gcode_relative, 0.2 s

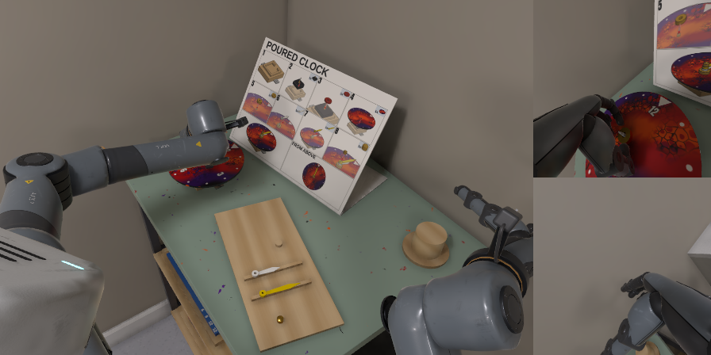R 636 -27 353, 67 73 -16, 70 -69 -21, 96, tips 17 -13 122, 29 106 123, 6 107 125, -18 107 121. L 541 634 52, 0 0 -100, -16 -99 0, 18, tips 17 -22 107, 26 -70 109, 6 -44 75, -13 -40 66. Camera 129 -144 783, 46 57 -68, 77 -63 -1

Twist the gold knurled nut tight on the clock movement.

T1 G91 G1 X0.0 Y0.1 Z0.0
T2 G91 G1 X0.2 Y-2.5 Z0.1 A0.4 B-0.2 C22.4 S18.6
